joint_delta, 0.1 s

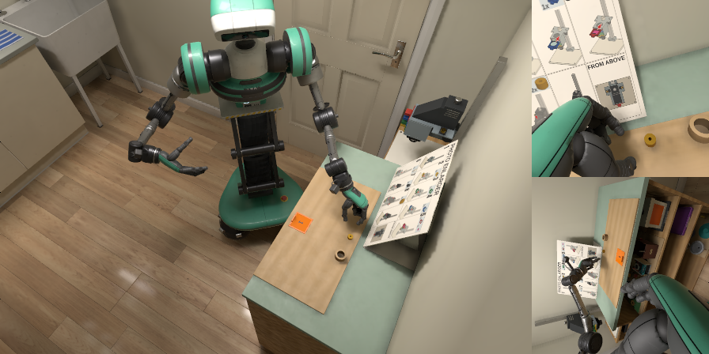R joints -10 37 30 114 115 -89 65, 347 -250 1103, -22 96 16, 71 27 -65, 96, tips 15 -12 123, 21 106 124, 4 106 125, -13 107 122, -28 104 102. L joints 33 16 -15 84 -7 -78 78, 634 276 914, 33 -19 -93, -52 -85 -1, 19, tips 15 -24 124, 15 -71 126, 6 -43 74, -10 -40 66, -21 -39 60. Torso joints 317. Base. Camera 1199 -112 2064, -59 8 -81, 19 98 -4

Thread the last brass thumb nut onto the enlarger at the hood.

Rt500500500i500500500 L527465501432455549575499t500500500i500500500m500500500r500500500l500500500 B500500500
